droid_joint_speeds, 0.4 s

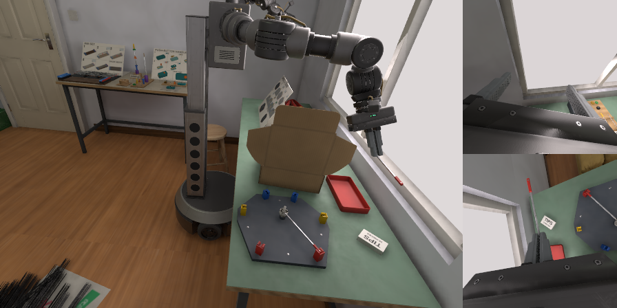R joints 89 78 -90 73 -67 -24 -3, 503 -764 1079, 31 -43 -85, -94 2 -35, 3. L joints -10 113 24 144 -35 -34 -54, 507 349 1338, 93 -17 -34, -25 -95 -21, 110. Torso joints 852. Base. Camera 67 -1347 1395, 3 85 -52, 100 1 7

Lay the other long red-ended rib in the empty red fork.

[-0.40, -0.05, -0.11, -0.37, 0.03, 0.13, 0.32, 1.00, 0.00, 0.00, 0.00, 0.00, 0.00, 0.00, 0.00, 0.00, 0.000, 0.000, 0.000, 0.000]
